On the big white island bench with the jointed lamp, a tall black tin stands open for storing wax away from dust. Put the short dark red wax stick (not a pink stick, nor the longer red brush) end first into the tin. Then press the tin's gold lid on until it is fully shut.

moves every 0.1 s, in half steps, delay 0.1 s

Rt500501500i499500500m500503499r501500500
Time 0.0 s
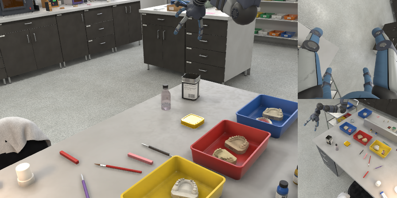C524 R546569625475580555576481562150t500414647i586500647m500586647r414500647e588542533

Rt500502500i495500501m500513494r505500501
Rt500523507i483500505m500512494r517500505
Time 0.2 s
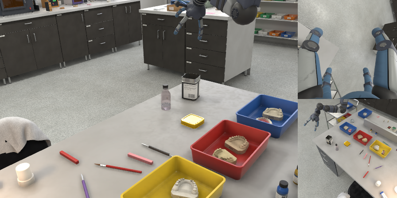C524 R546569625475580555576481562150t500415647i585500647m500587646r415500647e588542533

Rt500526507i483500505r517500505
Rt500526506i483500504r517500504
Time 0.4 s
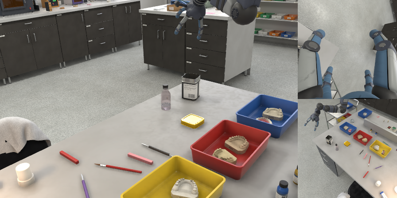C524 R546569625475580555576481562150t500426651i577500649m500596642r423500649e588542533

Rt500530501i483500503r517500503
Rt500533497i483500502r517500502
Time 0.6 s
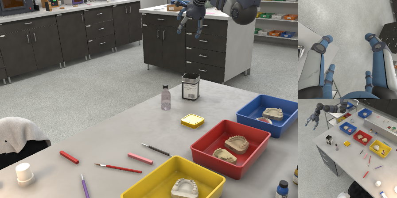C524 R546569625475580555576481562139t500442654i567500652m500598641r433500652e588542533

Rt500532494i483500501r517500501
Rt500531489i483500500r517500500
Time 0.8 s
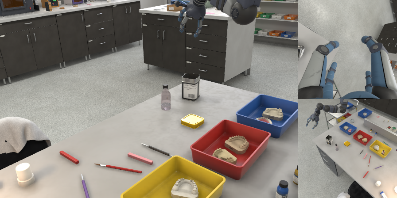C524 R546569625475580555576481562117t500465652i557500653m500598641r443500653e588542533

Rt500529485i484500499r516500499
Rt500527482i487500498r513500498
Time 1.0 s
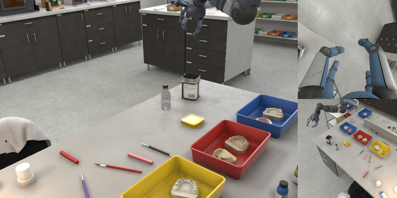C524 R546569625475580555576481562099t500483646i547500653m500598641r453500653e588542533

Rt500524479i491500498r509500498
Rt500519482i493500498r507500498
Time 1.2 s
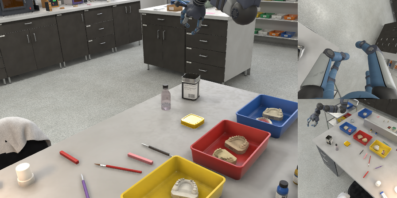C524 R546569625475580555576481562081t500500635i539500652m500598641r461500652e588542533

Rt500516486i494500498r506500498
R489498483500494500500t500513488i495500498r505500498
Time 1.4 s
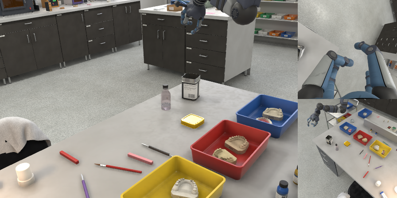C524 R546569625475580555576481562069t500513623i535500651m500598641r465500651e588542533

R473496460502486498500t500512488i495500497r505500497
R457494434502476498500t500509486i496500498r504500498
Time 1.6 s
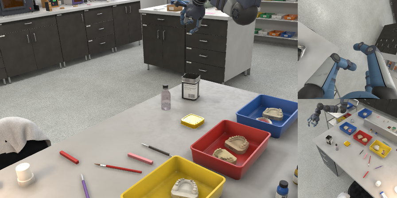C524 R545569623474580554574480564060t500522616i532500650m500598641r468500650e588542533

R445492418503470495500t500505489i496500498r504500498
R435490407505464495500t500502494
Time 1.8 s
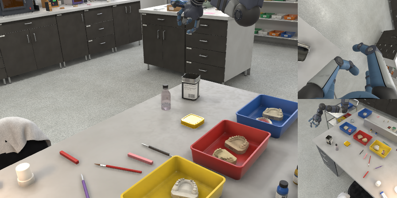C524 R540568615470580552567479571055t500527607i529500648m500598641r471500648e589543529

R432490399505458495500t500500496
R429490396505456495500t500499496
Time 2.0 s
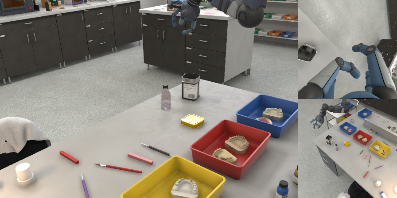C524 R533567605464579549556476579054t500528603i528500647m500598641r472500647e591543525

R429490396508454497500t500500496i500500499r500500499
R427490396508452497500
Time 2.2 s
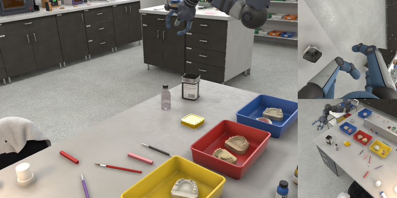C524 R525566594458579545541473587054t500527601i528500647m500598641r472500647e593543521

R427490396508450497500
R427488396508450497500
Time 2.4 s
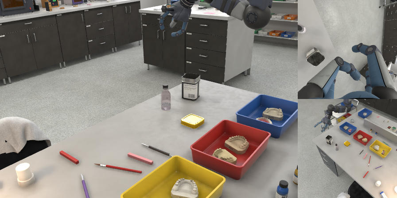C524 R518565583452578539525469592054t500528599i527500646m500598641r473500646e595543519

R429488394508448497500t500500501
R427488396510448498500t500500502
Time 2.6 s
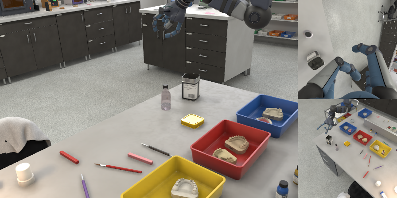C524 R510564571446578532507466594054t500528599i528500646m500598641r472500646e595543519

R429488396510450498500
R431488395510452498500
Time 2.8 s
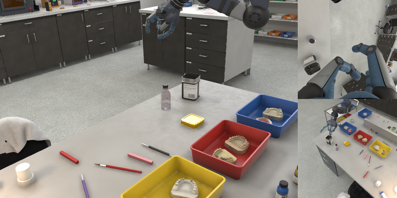C524 R502563560441577525489462592054t500528600i528500646m500598641r472500646e594543519

R429486396510454500500
R429488396510454500500
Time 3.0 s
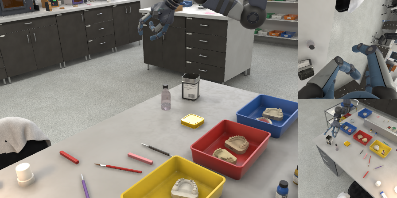C524 R495562549438577517473458587054t500528601i528500646m500598641r472500646e591543520

R431486395510456500500
R431486395510458500500
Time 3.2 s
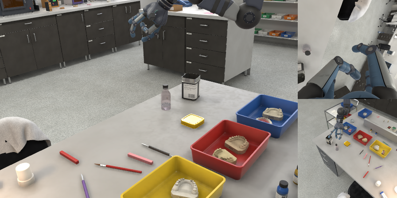C524 R487561538436576510458455579054t500528601i528500646m500598641r472500646e587543520

R431488395512460500500
R431486395512460500500
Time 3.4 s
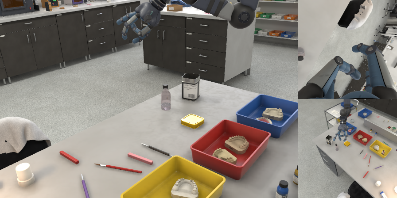C524 R478560524435576502444450567054t500528601i528500646m500598641r472500646e578542519

R431486395512464500500
R439488406510468500500
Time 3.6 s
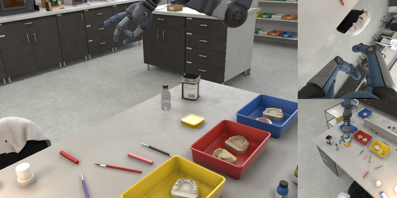C524 R472559516435576498438448558054t500528601i528500646m500598641r472500646e574541518

R449488423508476501500e444478466
R459490432508480501500e447476460
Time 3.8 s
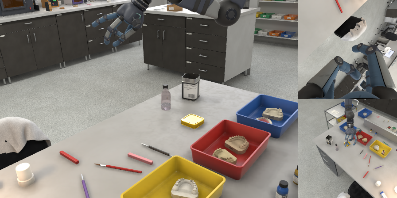C524 R465558506435576494432446549054t500528601i528500646m500598641r472500646e568539515

R456490428510480500500e449474459
R445492420514478500500
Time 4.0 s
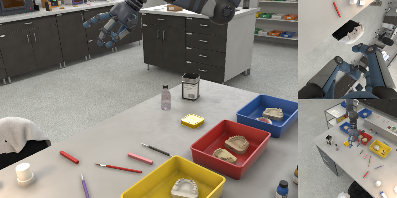C524 R460556496436576491428444540054t500528601i528500646m500598641r472500646e559535509

R435490405516476501500
R432488399518476501500
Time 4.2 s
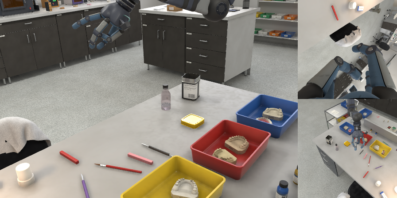C524 R454556489436577490425442532054t500528601i528500646m500598641r472500646e555533506

R434490401520478501500
R435488405525480502500
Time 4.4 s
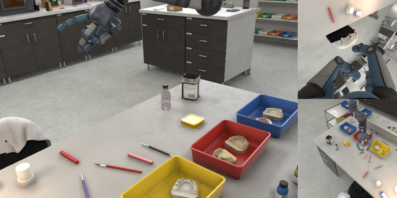C524 R447555478437577490423440521054t500528601i528500646m500598641r472500646e548527500

R442490414525482504500
R450492427525486504500
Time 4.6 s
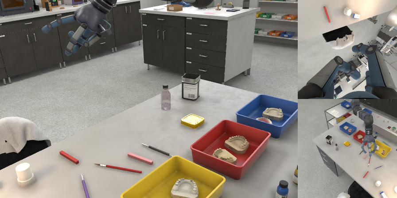C524 R440553467437577493422438510054t500528601i528500646m500598641r472500646e541519493

R466496449521490503500
R484496474
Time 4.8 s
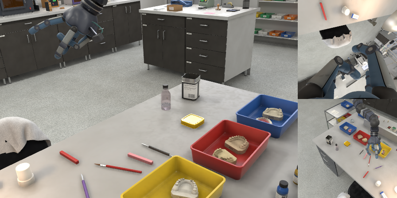C524 R434553459436577498423436499054t500528601i528500646m500598641r472500646e535507483

hold
hold
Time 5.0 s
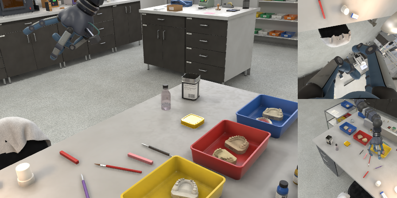C524 R434553458436577498423436498054t500528601i528500646m500598641r472500646e534506483

hold
hold
R500506500e500506500
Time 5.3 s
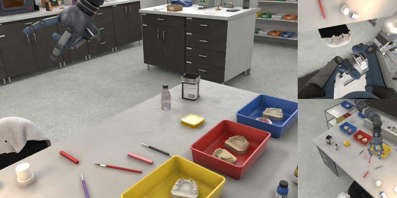C524 R434553458436577498423436498054t500528601i528500646m500598641r472500646e534506483

R500514500e500514500
R500522500e500522500
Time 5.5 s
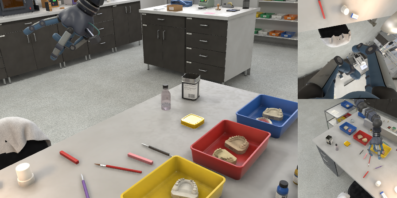C524 R434553458436577498423436498054t500528601i528500646m500598641r472500646e534507483

R498528500e500528500
R500534500e500536500
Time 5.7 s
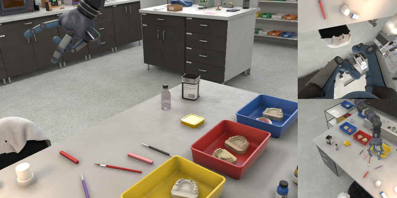C524 R434555458436577498423436498054t500528601i528500646m500598641r472500646e534509483

R500540500e500542500
R500548500e500544500
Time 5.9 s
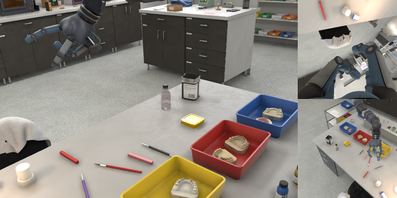C524 R434559458436577498423436498054t500528601i528500646m500598641r472500646e534513483

R500554500e500544502
R500548500e500542502
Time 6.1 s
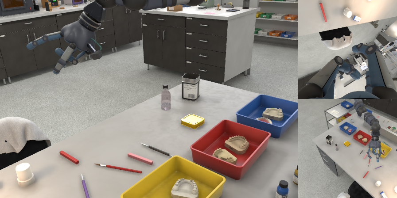C524 R434565458436577498423436498054t500528601i528500646m500598641r472500646e534517483

R500542500e500542502
R500540500e500542500
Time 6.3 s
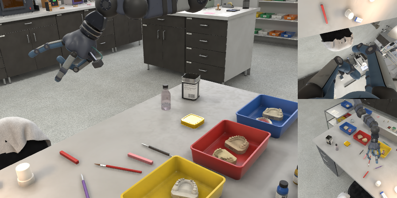C524 R434570458436577498423436498054t500528601i528500646m500598641r472500646e534522483

R500542500e500542500
R500542500e500542500
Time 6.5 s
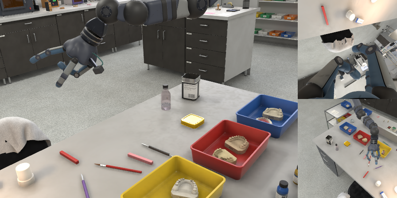C524 R434575459436577498423436498054t500528601i528500646m500598641r472500646e534527483

R500538500e500542500
R500540500e500542500
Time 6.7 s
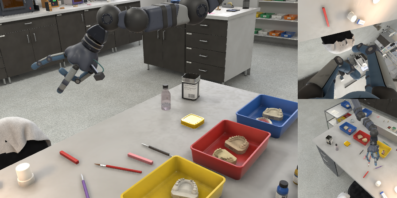C524 R434579458436577498423436498054t500528601i528500646m500598641r472500646e534531483

R500544500e500542500
R500542500e500542500
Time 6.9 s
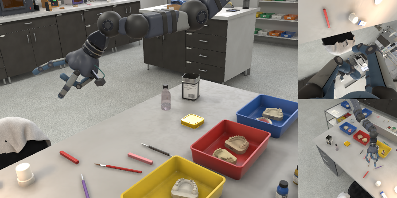C524 R434584459436577498423436498054t500528601i528500646m500598641r472500646e534536483

R500538500e500542500
R500540500e500542500
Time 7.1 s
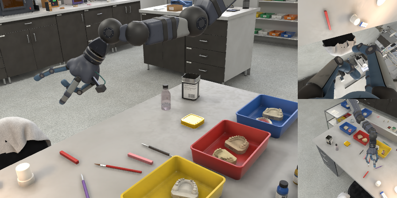C524 R434589459436577498423436498054t500528601i528500646m500598641r472500646e534541483

R500542500e500540500
R500540500e500540500
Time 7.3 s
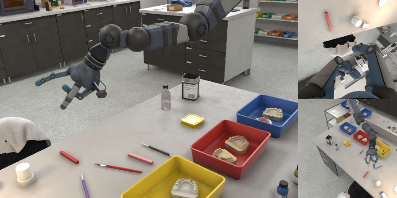C524 R434594459436577498423436498054t500528601i528500646m500598641r472500646e534547483

R500542500e500542500
R500540500e500542500
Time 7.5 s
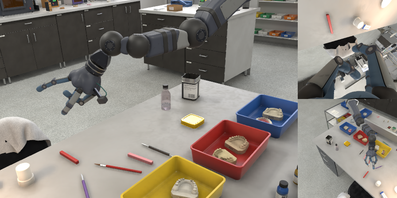C524 R434598459436577498423436498054t500528601i528500646m500598641r472500646e534552483

R500542500e500542500
R500542498e500542500
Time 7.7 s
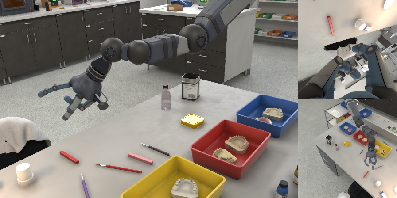C524 R434602459436577498423436498054t500528601i528500646m500598641r472500646e534554483

R500542500e500542500
R500540500e500542500
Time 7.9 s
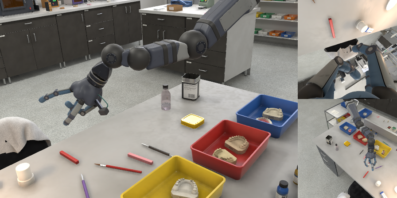C524 R434607458436577498423436498054t500528601i528500646m500598641r472500646e534559483

R500540500e500542500
R500544500e500542500
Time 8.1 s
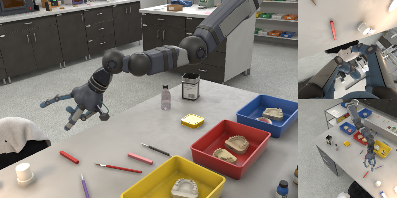C524 R434611459436577498423436498054t500528601i528500646m500598641r472500646e534563483

R500542500e500542500
R500540500e500542500
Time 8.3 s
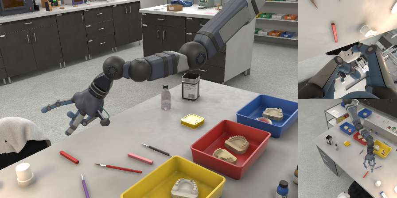C524 R434616458436577498423436498054t500528601i528500646m500598641r472500646e534568483

R500542500e500542500
R500542500e500542500
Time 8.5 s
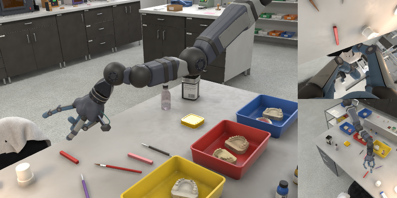C524 R434621458436577498423436498054t500528601i528500646m500598641r472500646e534575483

R500542500e500542500
R500542500e500542500
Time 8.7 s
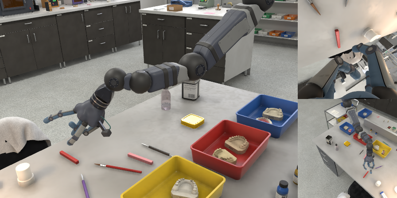C524 R434625458436577498423436498054t500528601i528500646m500598641r472500646e534577483

R500538500e500540500
R500530500e500538498
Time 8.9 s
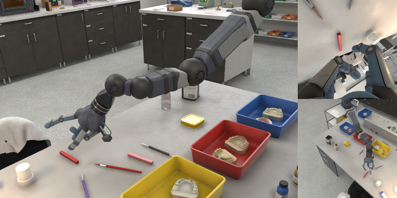C524 R434631458436577498423436498054t500528601i528500646m500598641r472500646e534584483

R500522500e500532498
R500514500e500520498
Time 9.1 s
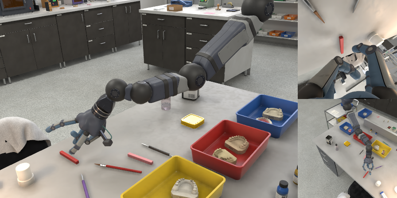C524 R434633459436577498423436498054t500528601i528500646m500598641r472500646e534586483

R500508500
hold
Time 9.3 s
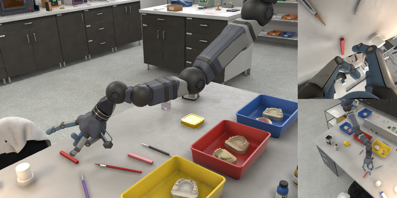C524 R434635459436577498423436498054t500528601i528500646m500598641r472500646e534589483

hold
hold
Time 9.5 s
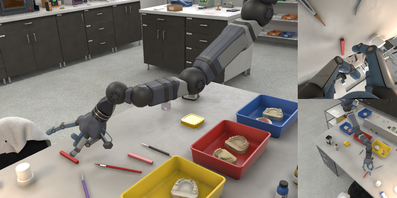C524 R434635458436577498423436498054t500528601i528500646m500598641r472500646e534589483

hold
hold
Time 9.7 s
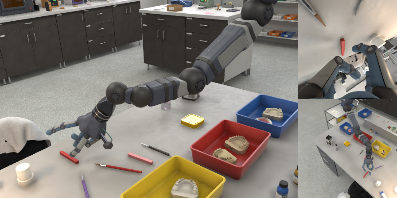C524 R434635458436577498423436498054t500528601i528500646m500598641r472500646e534589483

hold
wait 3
R498502500
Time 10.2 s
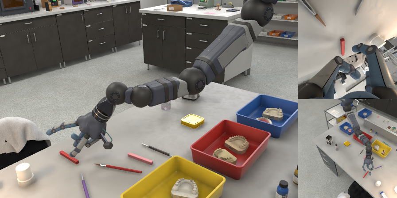C524 R434635459436577498423436498054t500528601i528500646m500598641r472500646e534589483

R490514502
R481526505
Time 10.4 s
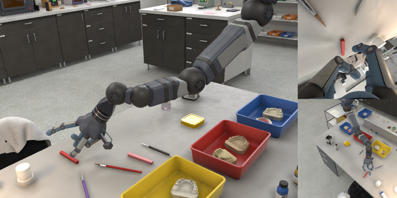C524 R434636458436577498423436498054t500528601i528500646m500598641r472500646e534588483

R483534507
R488536504
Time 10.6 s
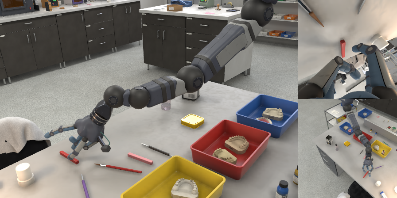C524 R431639459436577498423436498054t500528601i528500646m500598641r472500646e533587484

R496532501
R500522502
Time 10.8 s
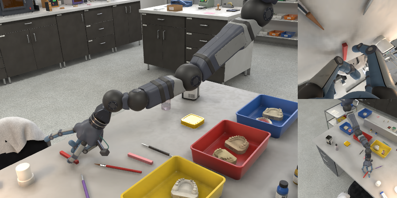C524 R430643459436577498423436498054t500528601i528500646m500598641r472500646e531585484

R507512509
R517506516
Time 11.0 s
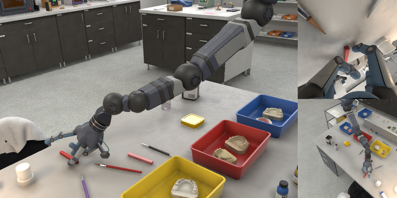C524 R431645460436577498423436498054t500528601i528500646m500598641r472500646e531585484

R522502523
R523500529
